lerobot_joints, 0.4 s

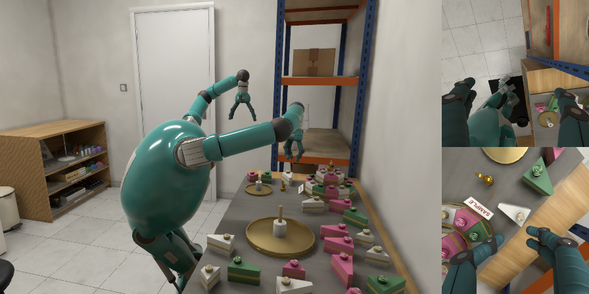R joints 125 37 -75 68 102 -97 -48, 571 -16 143, 1 0 -100, -30 95 0, 35, tips 0 -27 145, 12 26 147, -12 26 147. L joints 148 94 -84 106 -57 113 12, 395 316 294, 0 1 -100, 80 -60 0, 126, tips 0 75 145, 12 -74 147, -12 -74 147. Torso joints 397. Base. Camera -9 -1277 541, 17 95 -25, 98 -17 -1
{"right_j1.pos": 125.2, "right_j2.pos": 36.8, "right_j3.pos": -75.4, "right_j4.pos": 68.1, "right_j5.pos": 101.6, "right_j6.pos": -97.2, "right_j7.pos": -47.8, "right_grip.pos": 28, "right_thumb_x.pos": 0.0, "right_thumb_y.pos": -26.8, "right_thumb_z.pos": 145.2, "right_index_x.pos": 11.5, "right_index_y.pos": 25.6, "right_index_z.pos": 146.5, "right_middle_x.pos": -11.5, "right_middle_y.pos": 25.6, "right_middle_z.pos": 146.5, "left_j1.pos": 147.7, "left_j2.pos": 94.2, "left_j3.pos": -84.3, "left_j4.pos": 106.1, "left_j5.pos": -57.5, "left_j6.pos": 113.3, "left_j7.pos": 12.0, "left_grip.pos": 100, "left_thumb_x.pos": 0.0, "left_thumb_y.pos": 75.1, "left_thumb_z.pos": 145.5, "left_index_x.pos": 11.5, "left_index_y.pos": -74.1, "left_index_z.pos": 146.5, "left_middle_x.pos": -11.5, "left_middle_y.pos": -74.1, "left_middle_z.pos": 146.5, "t1.pos": 396.7, "forward.pos": 0.0, "left.pos": 0.0, "turn_left.pos": 0.0}

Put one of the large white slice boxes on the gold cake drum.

{"right_j1.pos": 121.4, "right_j2.pos": 37.9, "right_j3.pos": -75.7, "right_j4.pos": 75.7, "right_j5.pos": 99.6, "right_j6.pos": -93.7, "right_j7.pos": -42.7, "right_grip.pos": 28, "right_thumb_x.pos": 0.0, "right_thumb_y.pos": -27.0, "right_thumb_z.pos": 145.0, "right_index_x.pos": 11.5, "right_index_y.pos": 26.4, "right_index_z.pos": 146.4, "right_middle_x.pos": -11.5, "right_middle_y.pos": 26.4, "right_middle_z.pos": 146.4, "left_j1.pos": 147.7, "left_j2.pos": 94.2, "left_j3.pos": -84.3, "left_j4.pos": 106.1, "left_j5.pos": -57.5, "left_j6.pos": 113.3, "left_j7.pos": 12.0, "left_grip.pos": 100, "left_thumb_x.pos": 0.0, "left_thumb_y.pos": 75.1, "left_thumb_z.pos": 145.5, "left_index_x.pos": 11.5, "left_index_y.pos": -74.1, "left_index_z.pos": 146.5, "left_middle_x.pos": -11.5, "left_middle_y.pos": -74.1, "left_middle_z.pos": 146.5, "t1.pos": 396.7, "forward.pos": 0.1, "left.pos": -0.1, "turn_left.pos": 0.0}
